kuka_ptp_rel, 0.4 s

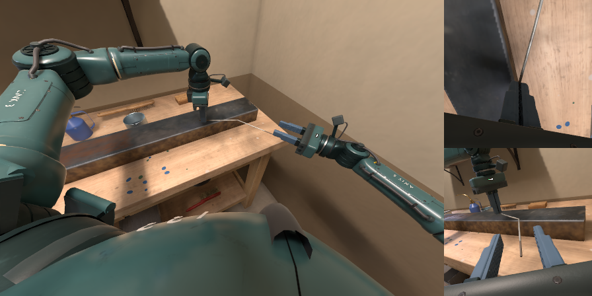R joints 48 42 -62 90 -26 34 -95, 530 -41 1009, 27 96 -1, 96 -27 1, 44. L joints 98 43 -101 86 96 -86 -28, 524 239 990, 0 1 -100, -94 -34 0, 2. Torso joints 415. Camera 104 25 1340, 63 21 -75, 32 -95 0

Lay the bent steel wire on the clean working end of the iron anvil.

R: PTP_REL {A1 -0.60, A2 -3.92, A3 -0.62, A4 -2.88, A5 -1.04, A6 -0.36, A7 -1.31}
R: GRIP(26.3)
L: PTP_REL {A1 -0.02, A2 -0.01, A3 0.01, A4 -0.05, A5 0.00, A6 0.01, A7 -0.04}
L: GRIP(0.0)
